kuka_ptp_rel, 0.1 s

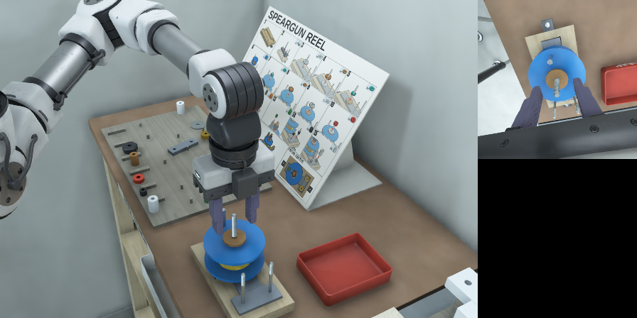R joints -35 107 78 129 69 88 6, 535 -197 987, 0 -1 -100, 98 -21 0, 46. Torso joints 614. Base. Camera 191 -638 1503, 51 64 -58, 78 -62 0

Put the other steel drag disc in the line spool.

PTP_REL {A1 -2.11, A2 -0.10, A3 -1.48, A4 -0.41, A5 -0.84, A6 1.31, A7 2.00}
GRIP(49.4)
